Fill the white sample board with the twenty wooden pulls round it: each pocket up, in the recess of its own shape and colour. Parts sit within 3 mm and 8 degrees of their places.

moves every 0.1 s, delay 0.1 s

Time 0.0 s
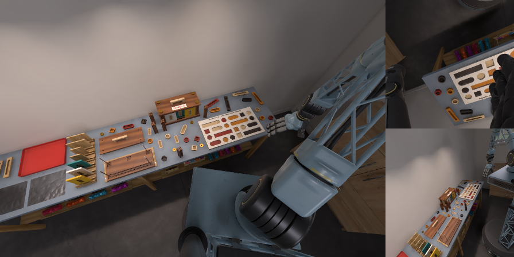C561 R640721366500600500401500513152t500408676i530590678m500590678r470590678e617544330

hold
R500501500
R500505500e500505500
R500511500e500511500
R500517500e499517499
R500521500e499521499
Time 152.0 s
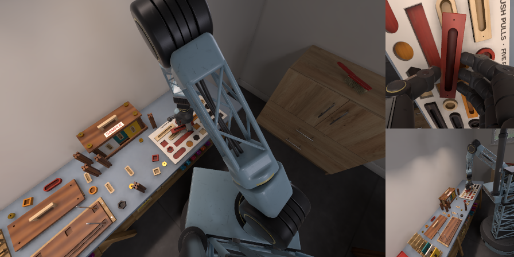C561 R489719375499600501448499586027t500473676i530525678m500524678r470523678e492544328

R500509479499484500500
R500512489
R502512496499498500500
hold
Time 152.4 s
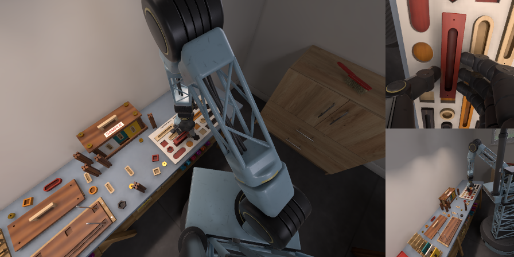C561 R490723366500600500429500570027t500473676i530525678m500524678r470523678e495544330

R499501500500500500500
hold
hold
R499502501500499500500
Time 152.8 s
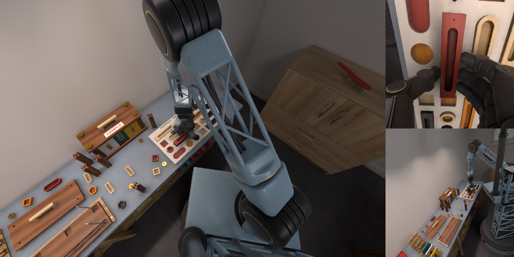C561 R489725365500600500428500570027t500473676i530525678m500524678r470523678e495545331

R498505501500497500500
R499506501
R500505500
hold
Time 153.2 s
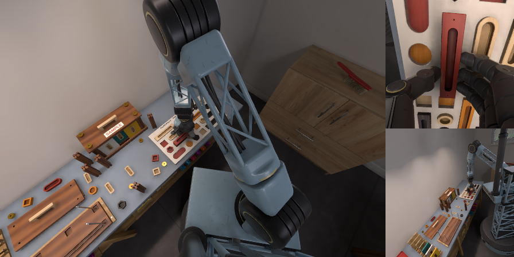C561 R489726366500600500427500568027t500473676i530525678m500524678r470523678e495546332

R500501500
hold
hold
hold
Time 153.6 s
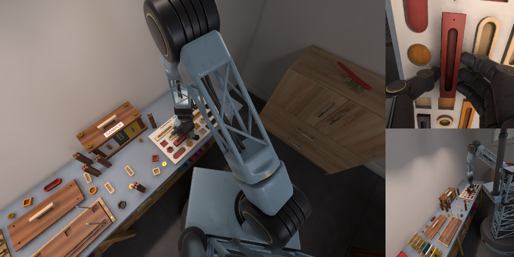C561 R489727366500600500427500568027t500473676i530525678m500524678r470523678e495547333

R500500499t500505498i500497499m500497499r500497499
Rt500501500i500499500m500499500r500499500
Rt500499500i500501500m500501500r500501500
hold
Rt500499500i500501500m500502500r500502500
Ri500502500r500502500
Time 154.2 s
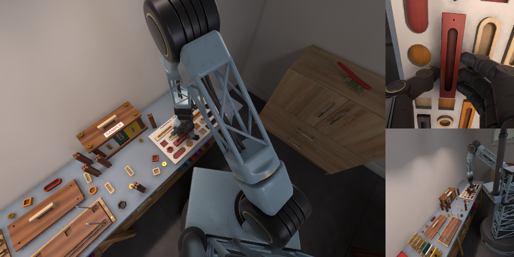C561 R489727366500600500427500568030t500472676i530526678m500525678r470525679e495547333

Rt500496500i500504500m500504500r500504500
hold
Rt500497500r500504500
hold
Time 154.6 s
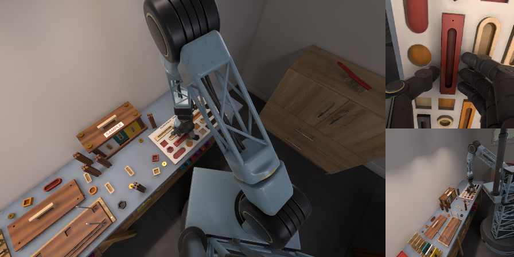C561 R489727366500600500427500568036t500469676i530529678m500528678r470527678e495547333

Rr500503500
Rr500503500
Rr500504500
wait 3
R500500500r500504501
hold
R500492501t500497500i500503500m500503500r500508501
R499480502t500493500i500506500m500507500r500512501
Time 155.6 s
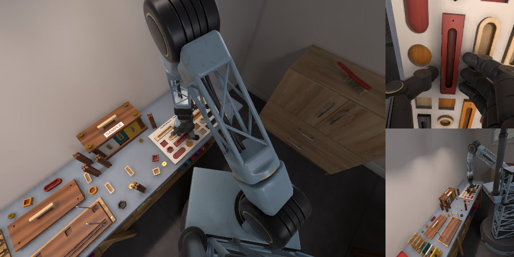C561 R489727365500600500427500568038t500468676i530530678m500529678r470529678e495547333

R493469512r500509500
R484466527r500502500
R478471538e486495482
R477479540r500497500e485503490
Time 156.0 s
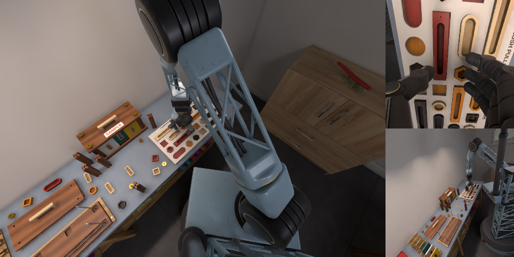C561 R485715373500600500427500568051t500462676i530536679m500536678r470539678e494541326

R484488529e489505497
R492495515e495503500
Re499500500
hold
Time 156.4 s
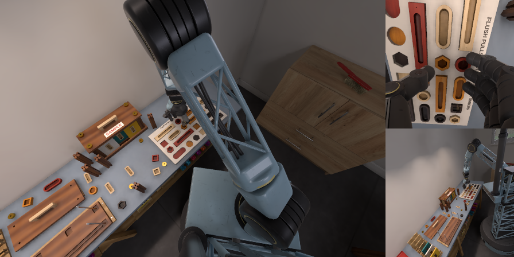C561 R479711382500600499427501568052t500461676i530536679m500536678r470537678e490542324

hold
hold
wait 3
B500500499
B500500492
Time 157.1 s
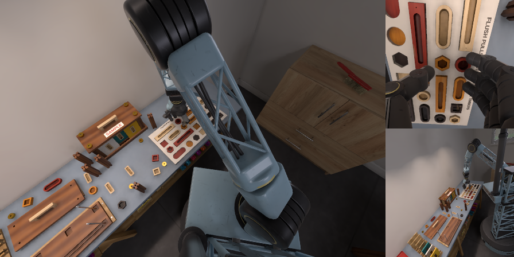C561 R479711382500600500427500568052t500461676i530536679m500536678r470537678e490542324

B500500480
R502501501 B500500466
B500500453
R502500501 B500500442
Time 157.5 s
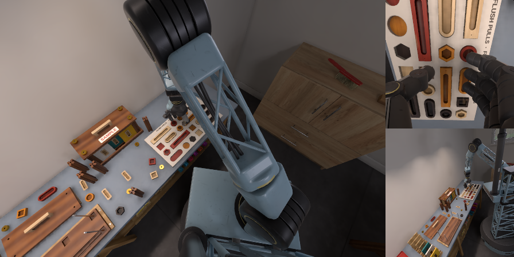C561 R479711382500600500427500568052t500461676i530536679m500536678r470537678e489542323

B500500433
B500500428
R501500500 B500500424
B500500424
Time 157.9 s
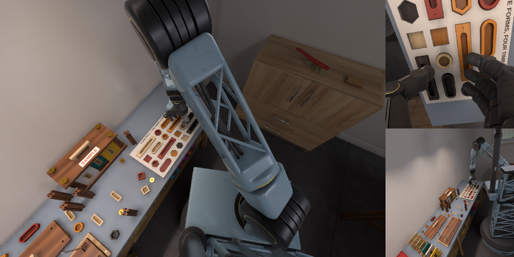C561 R480711382500600500427500568052t500461676i530536679m500536678r470537678e488542322

B500500425
B500500431
B500500438
B500500449
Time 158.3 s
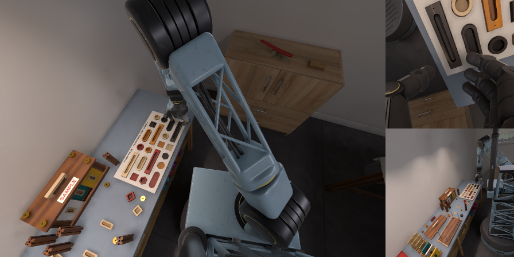C561 R480711382500600500427500568052t500461676i530536679m500536678r470537678e488542323

B500500460
R499500499 B500500474
B500500487
R498500499 B497500497
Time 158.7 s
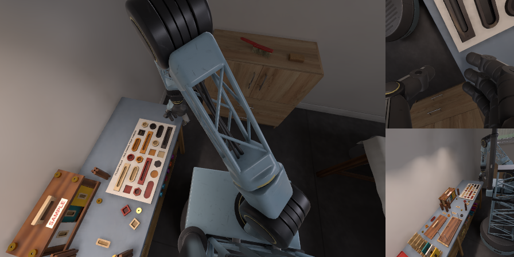C561 R479711382500600500427500568052t500461676i530536679m500536678r470537678e490542324

B490500501
B481500501
B472500501
R500499499 B464500501
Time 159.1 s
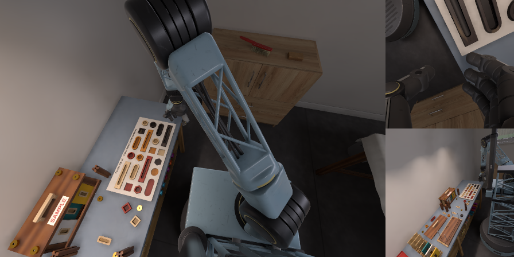C561 R479712382500600500427500568052t500461676i530536679m500536678r470537678e490543325

B456500501
B449500501
B442500501
B437500501
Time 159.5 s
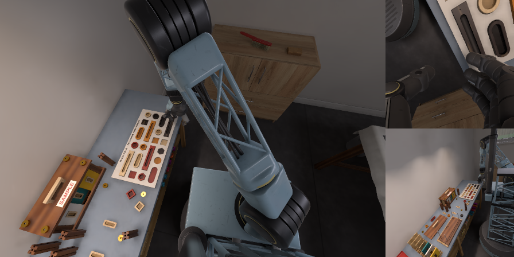C561 R479711382500600500427500568052t500461676i530536679m500536678r470537678e490543327

B432500501
B429500501
B425500501
B424500501
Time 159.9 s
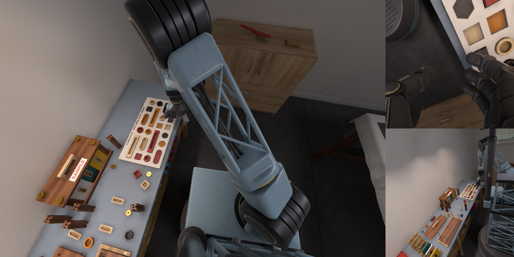C561 R479711382500600500427500568052t500461676i530536679m500536678r470537678e490543328

B422500501
B423500501
B423500501
B426500501
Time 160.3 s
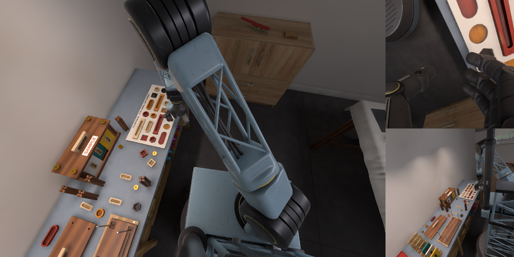C561 R479711382500600500427500568052t500461676i530536679m500536678r470537678e490543328

B429500501
B433500501
B438500501
B444500501
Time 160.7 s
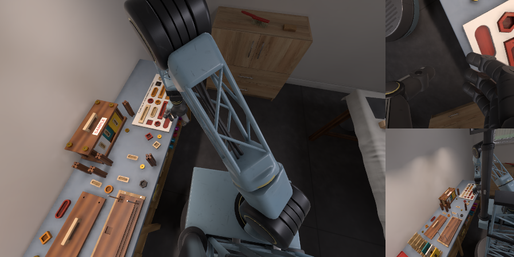C561 R479711382500600500427500568052t500461676i530536679m500536678r470537678e490542327

B451500501
B458500501
B465500500
B473500500
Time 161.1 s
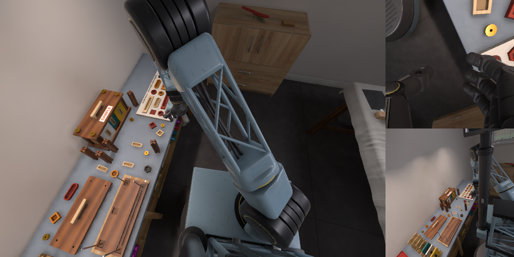C561 R479711382500600500427500568052t500461676i530536679m500536678r470537678e490542326

B482500500
B491500501
B498500507
B500500521
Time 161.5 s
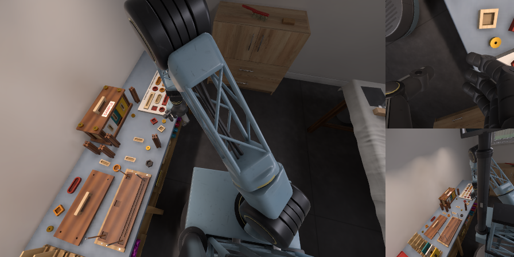C561 R479711382500600500427500568052t500461676i530536679m500536678r470537678e490542324

B501500538
R498499498 B500500546
B500500541
B500500525
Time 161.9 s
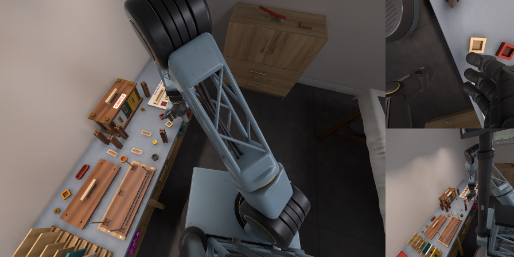C561 R479711382500600500427500568052t500461676i530536679m500536678r470537678e492542325

R502500501
hold
hold
hold
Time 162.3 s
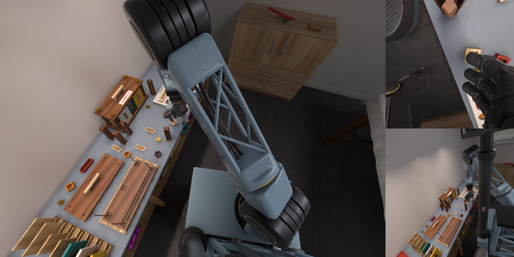C561 R479711382500600500427500568052t500461676i530536679m500536678r470537678e490543324

hold
hold
R497488498500499500500
R492475495500497500500
R482459488500494500500
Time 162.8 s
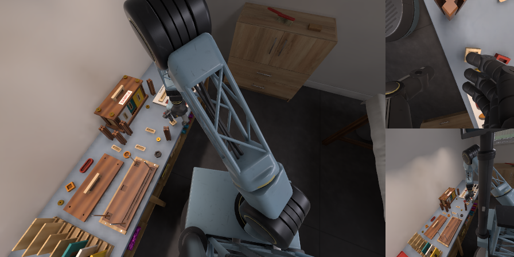C561 R479710382500600500426500568052t500461676i530536679m500536678r470537678e490542323

R473453481500491500500
R460453475500487500500
R452460469500484500500e495480458
R444474464500482499500
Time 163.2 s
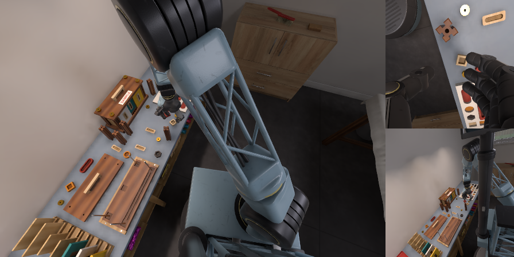C561 R469693375500600500419499558052t500461676i530536679m500536678r470536678e492531309

R439488461500481499500
R438499460499480500500
R438504461499479500500
R438506461500479500500e477511483
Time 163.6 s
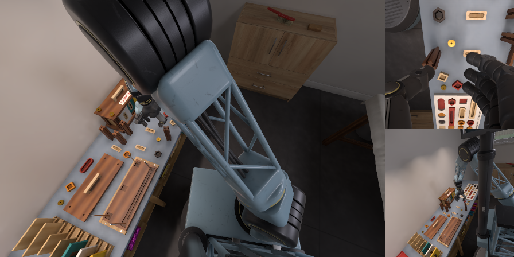C561 R446686360500600500406500535052t500461676i530536679m500536678r470536678e487529297

R437507460500480500500e475513482
R437507459500480501500e475514484
R439508461500480501500e475516486
R439510461500479501500e474519487
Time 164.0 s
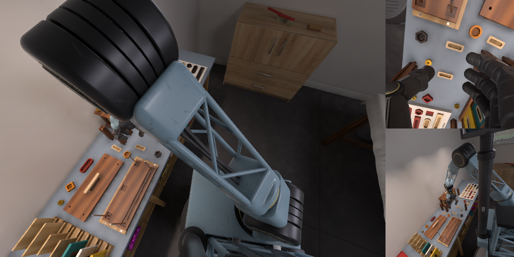C561 R421689344501600500400501508052t500461676i530536679m500536678r470536678e477534290

R439514461500480501500e473523488
R439517461499480501500e471526489
R440519461500481501500e470529490
R440520461500480501500e471531490
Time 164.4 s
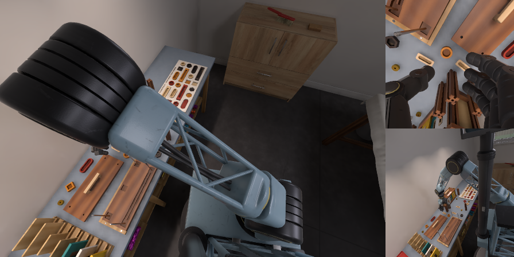C561 R396694328501600500402501479052t500461676i530536679m500536678r470536678e465543284

R440520461500480501500e471534490
R441519462500480501500e471537489
R440520462500481501500e471540489
R441522462500481501500e471545489
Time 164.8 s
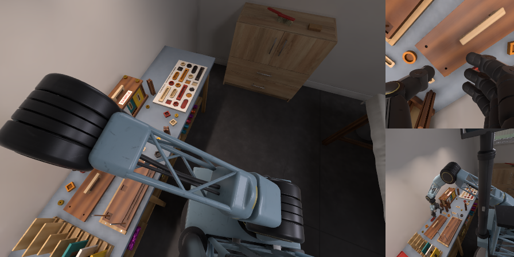C561 R372702312501600500412501453052t500461676i530536679m500536678r470536678e453557279

R442525463500481501500e472549489
R445528465500482501500e474553489
R448530467500483502500e475556490
R456528472500485502500
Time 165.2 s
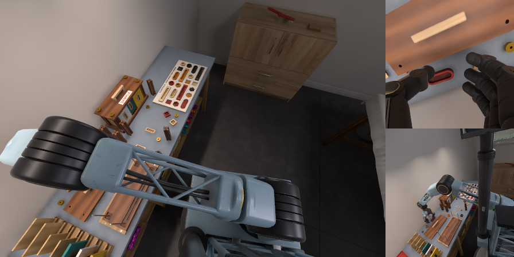C561 R349712297501600500427501432052t500461676i530536679m500536678r470536678e442577275

R465524478500488501500
R478519486500493501500
R489517494500497501500
R497510499
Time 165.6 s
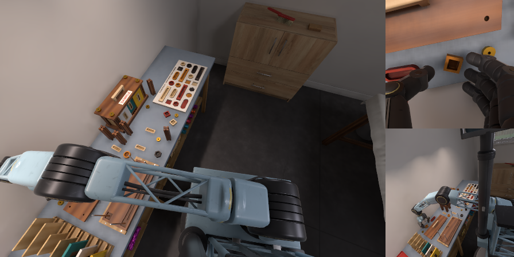C561 R335722287501600500440501420052t500461676i530536679m500536678r470536678e435597271

hold
R500499500500500501500
hold
hold
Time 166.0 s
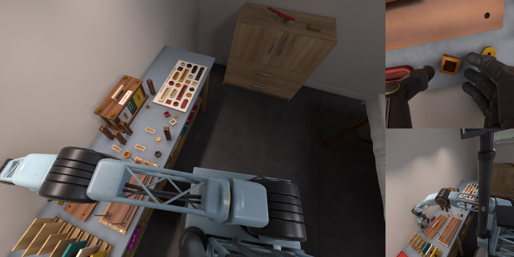C561 R334724287500600500440500420052t500461676i530536679m500536678r470536678e434600271

R501503500
R501507500
R502511500500499500500
R502512500
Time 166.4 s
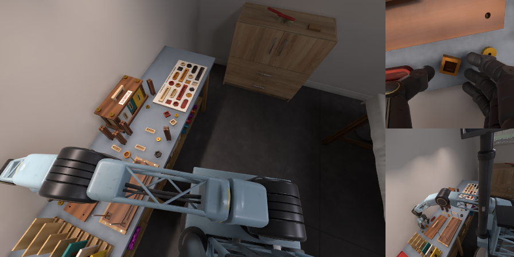C561 R334726287500600500440500420052t500461676i530536679m500536678r470536678e434600271

R501511500
R500511500
R500508500
R501505500
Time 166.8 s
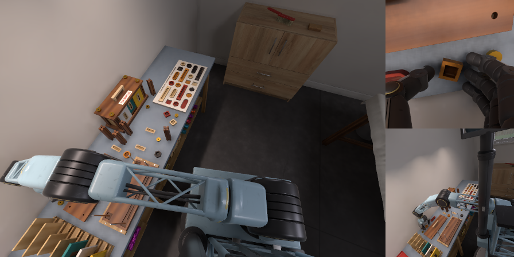C561 R334730287500600500441500419052t500461676i530536679m500536678r470536678e433604272

R500501500
hold
hold
Ri500501500
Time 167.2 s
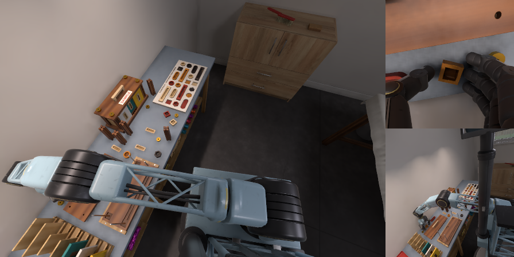C561 R334732287500600500441500419052t500461676i530536678m500536678r470536678e433605272

hold
hold
hold
R500499499
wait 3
Rt500503500i500498500m500498500r500498500
Rt500506500i500494500m500494500r500494500
Rt500510500i500491500m500491500r500491500
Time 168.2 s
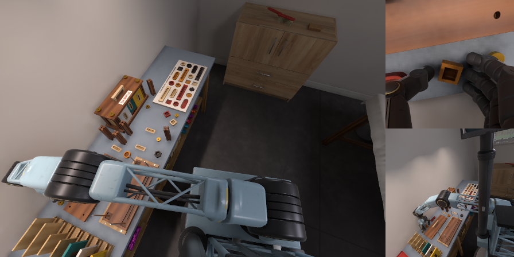C561 R334732286500600500441500419052t500461676i530536678m500536678r470536678e433605272

Rt500504500i500494500m500493500r500493500
Rt500505498i500498499m500498499r500498499
Rt500502500i500498500m500498500r500498500
Rt500501500i500495500m500499500r500496500
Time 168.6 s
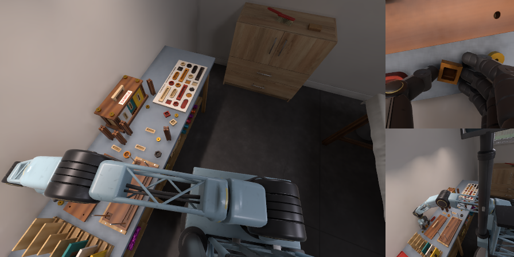C561 R334732287500600500441500419038t500468676i530529678m500529678r470529678e433605272

Rt500502500i500499500m500497500r500498500
Rt500505498i500498499m500496499r500498499
Rt500507498i500499499m500495499r500498499
R501497500
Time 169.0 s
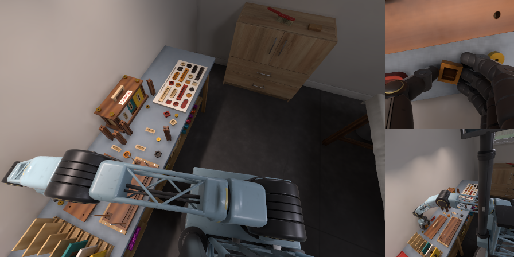C561 R334732286500600500441500419036t500469676i530526678m500529678r470526678e433605272

R501488500t500506499i500498500m500494499r500498500
R503478502m500494498
R512473510500503500500m500493498
R522473521500505500500t500505499i500499500m500492498r500499500
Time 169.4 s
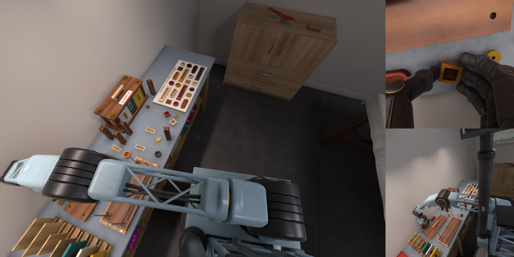C561 R334728287500600500441500419035t500471675i530525677m500530679r470524677e434601272

R534471533499508500500i500499500
R541469541499509500500e521447517
R546467547500510500500
R546468547500510499500
